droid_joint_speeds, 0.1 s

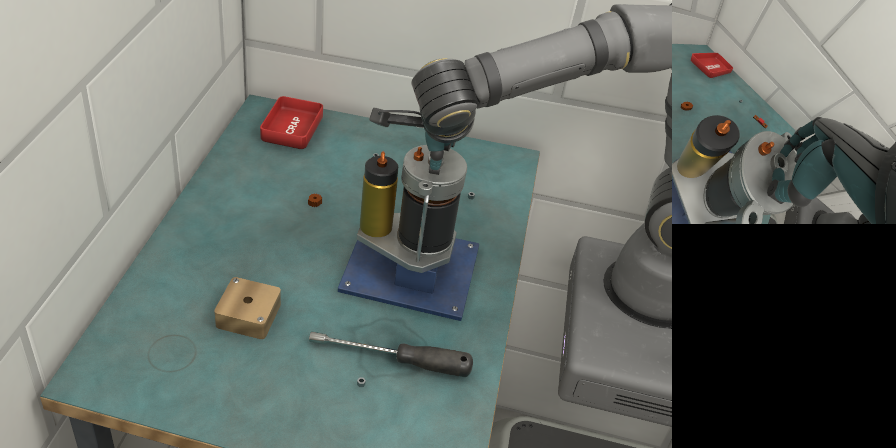R joints 8 8 35 98 -38 97 125, 407 38 211, 2 -5 -100, -8 -100 5, 9, tips 11 22 92, 15 50 93, 5 38 53. Torso joints 464. Base. Camera 320 977 901, 18 -73 -66, -96 -27 4

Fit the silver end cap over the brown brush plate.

[-0.01, 0.02, 0.00, 0.05, -0.01, -0.05, 0.04, 1.00, 0.000, 0.000, 0.000, 0.000, 0.000, 0.000, 0.000, 0.000, 0.000, 0.000, 0.000, 0.000, 0.00]
